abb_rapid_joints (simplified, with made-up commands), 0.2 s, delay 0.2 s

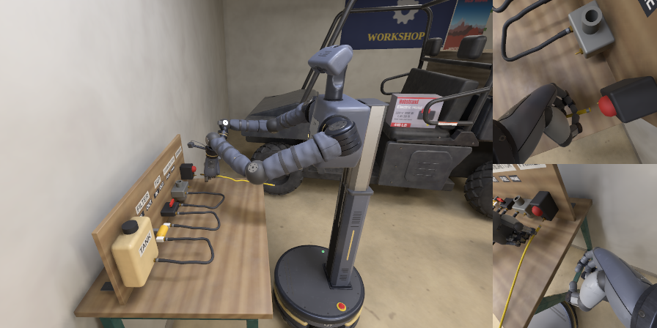R joints 47 44 -38 74 91 -79 22, 566 -233 76, -47 60 -64, 88 24 -42, 10, tips 17 29 107, 17 65 108, 7 44 74, -10 40 66, -21 39 60. L joints 63 1 -59 64 46 -95 153, 630 -48 63, 26 -60 -75, 8 -77 64, 0, tips 18 -36 107, 19 -51 109, 7 -45 62, -10 -44 55, -23 -42 50. Torso joints 741. Base. Camera 375 1025 655, 4 -90 -44, -100 -3 -2
T_ROB_R: MoveAbsJ [46.8,43.6,-37.8,74.1,91.3,-79.3,22.0], v10, fine, tool0;
T_ROB_R: g_MoveTo 10.5;
T_ROB_R: Set_thumb [17.4,28.9,106.7];
T_ROB_R: Set_index [17.5,65.0,107.6];
T_ROB_R: Set_middle [6.6,43.8,73.9];
T_ROB_R: Set_ring [-9.7,40.0,66.1];
T_ROB_R: Set_little [-20.9,39.1,59.8];
T_ROB_L: MoveAbsJ [63.2,1.3,-59.3,64.4,45.7,-95.2,153.2], v10, fine, tool0;
T_ROB_L: g_MoveTo 0.0;
T_ROB_L: Set_thumb [17.9,-36.1,106.9];
T_ROB_L: Set_index [19.5,-51.3,109.0];
T_ROB_L: Set_middle [6.6,-45.1,61.7];
T_ROB_L: Set_ring [-10.2,-43.9,55.3];
T_ROB_L: Set_little [-22.6,-42.0,50.4];
Set_torso [741.2];
Set_base [0.0,0.0,0.0];

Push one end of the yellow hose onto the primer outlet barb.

T_ROB_R: g_MoveTo 10.8;
T_ROB_R: Set_index [17.3,65.6,107.7];
T_ROB_R: Set_middle [6.6,43.9,74.1];
T_ROB_R: Set_ring [-9.8,40.0,65.5];
T_ROB_R: Set_little [-21.4,39.2,59.1];
T_ROB_L: MoveAbsJ [64.3,-0.3,-58.5,60.1,45.9,-95.5,154.0], v100, fine, tool0;
T_ROB_L: Set_thumb [19.4,-51.2,98.2];
T_ROB_L: Set_index [22.5,-36.0,97.4];
T_ROB_L: Set_middle [6.6,-45.6,61.6];
T_ROB_L: Set_ring [-10.3,-43.9,54.8];
T_ROB_L: Set_little [-21.9,-42.5,49.9];
Set_base [0.1,0.0,0.0];
